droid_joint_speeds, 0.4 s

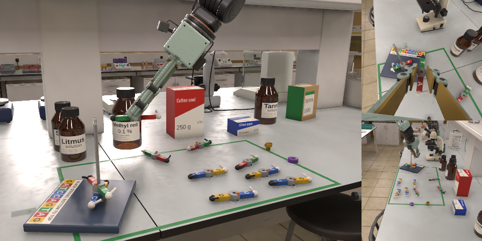R joints 32 36 108 -71 -6 67, 842 -468 1120, 57 -23 -79, -42 -91 -3, 29. Torso joints 219. Base. Camera 1090 321 1296, -41 -88 -24, -91 42 1

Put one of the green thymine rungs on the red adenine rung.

[-0.40, 0.03, -0.32, -0.05, 0.72, 0.79, 1.00, 0.000, 0.000, 0.000, 0.000]
